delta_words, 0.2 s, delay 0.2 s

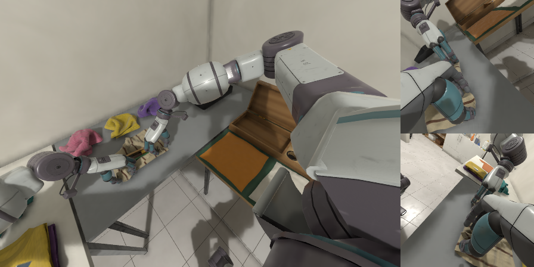R -200 553 399, 0 100 0, -71 0 -71, 36, tips 21 29 153, 30 86 154, 6 86 154. L -342 577 262, 0 100 1, -71 0 -70, 39, tips 21 -28 153, 30 -88 154, 6 -87 153. Base. Head -45 48. Camera 1408, 0 74 67, 100 0 0

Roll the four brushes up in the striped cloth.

R left 1 down 5 close 1t500500500i500500500m500500500 L down 8 near 1 tipaway 0 open 2t500500500i500500500m500497502 B500500500
